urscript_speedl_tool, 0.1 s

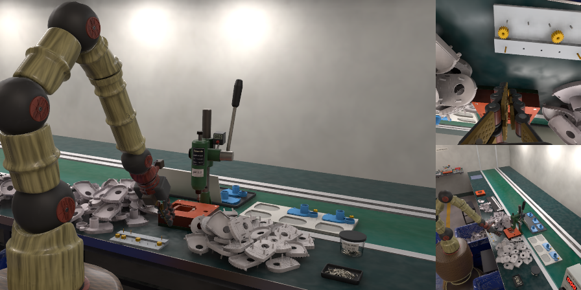R -137 532 1479, 27 79 55, -95 11 30, 1. Base. Camera 596, 1 20 98, 100 -3 0

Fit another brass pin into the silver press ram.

speedl(in_tool([-0.015, -0.008, 0.007, 0.06, -0.14, 0.02]), a=5)
rq_move(255)
set_base([0.000, 0.000, 0.00])
